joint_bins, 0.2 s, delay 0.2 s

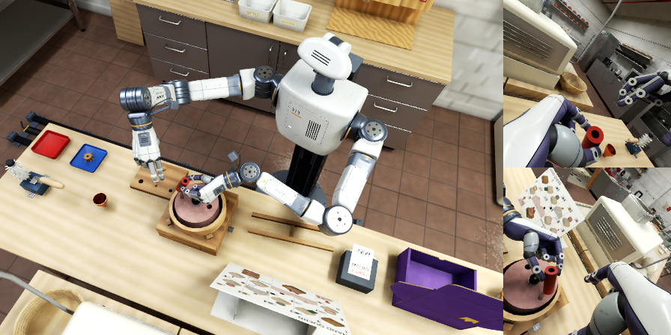R joints 87 47 -43 77 89 -98 -17, 600 -297 1200, 1 -1 -100, 68 73 0, 86, tips 16 -3 124, 23 96 127, 6 101 125, -10 40 66, -21 40 59. L joints 76 10 -77 100 14 -53 143, 583 -209 1129, 22 -93 -29, -98 -22 -3, 14, tips 15 -23 124, 16 -59 125, 6 -45 63, -10 -43 56, -22 -42 51. Torso joints 677. Base. Camera 937 243 2134, -46 -26 -85, -55 83 4

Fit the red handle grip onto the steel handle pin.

129 128 128 128 128 127 128 212 128 130 128 128 130 128 128 125 128 128 128 128 128 128 128 146 118 125 112 161 117 107 0 128 128 128 128 128 128 128 128 128 128 128 128 128 128 128 127 128 128 128
